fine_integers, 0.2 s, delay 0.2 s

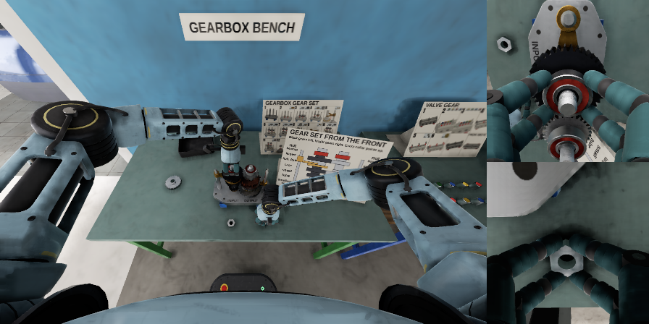R 373 -97 12, 0 0 -100, 0 -100 0, 5, tips 18 -12 128, 19 9 127, -19 9 127, -19 -10 127. L 503 43 215, 0 0 -100, 100 0 0, 27, tips 19 21 130, 19 -22 130, -19 -21 130, -19 21 130. Base. Head 0 52. Camera 130 0 728, 62 0 -78, 0 -100 0
37318,-9665,1180,31409,-12,33,494,1846,-1215,12783,1857,899,12714,-1857,890,12701,-1857,-983,12704,50305,4345,21526,22217,22207,48,2733,1896,2139,13023,1857,-2214,13049,-1857,-2100,13044,-1857,2077,13031,0,0,0,14,8990

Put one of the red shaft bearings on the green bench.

37316,-9693,2712,31404,-17,25,1772,1855,-1769,13137,1857,1662,13094,-1857,1746,13071,-1857,-1663,13085,50337,4308,22868,22207,22199,50,1219,1902,1452,12841,1857,-1114,12650,-1857,-1001,12644,-1857,976,12630,-2,-8,-3,14,8985
